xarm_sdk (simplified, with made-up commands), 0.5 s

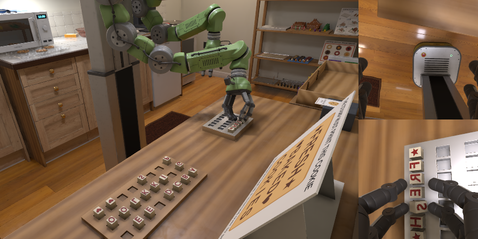R 564 -113 49, 20 -51 -84, -93 16 -32, 26, tips 18 -21 146, 18 21 146, -18 21 146, -18 -21 146. L 343 182 127, 0 0 -100, 0 -100 0, 126, tips 18 74 147, 18 -74 147, -18 -74 147, -18 74 147. Base. Camera 773 -978 486, -42 78 -46, 89 46 -2
right.set_servo_cartesian([563.7, -112.9, 49.3, -159.0, -26.2, -109.1])
right.set_gripper_position(178)
right.move_thumb(18.4, -21.5, 146.3)
right.move_index(18.4, 20.9, 146.3)
right.move_middle(-18.4, 20.7, 145.9)
right.move_ring(-18.4, -21.5, 146.2)
left.set_servo_cartesian([343.4, 181.9, 127.0, 180.0, 0.1, 0.0])
left.set_gripper_position(850)
left.move_thumb(18.4, 74.0, 146.6)
left.move_index(18.4, -74.1, 146.5)
left.move_middle(-18.4, -74.1, 146.5)
left.move_ring(-18.4, 74.1, 146.5)
base.move(0.0, 0.0, 0.0)

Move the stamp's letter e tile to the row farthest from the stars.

right.set_servo_cartesian([560.6, -116.8, 64.5, -164.7, -27.2, -106.5])
right.set_gripper_position(167)
right.move_thumb(18.4, -20.5, 146.3)
right.move_index(18.4, 19.0, 146.3)
right.move_middle(-18.4, 19.1, 146.7)
right.move_ring(-18.4, -19.4, 146.2)
left.set_servo_cartesian([343.3, 182.0, 127.0, 180.0, 0.0, 0.0])
base.move(-0.1, 0.0, 0.0)
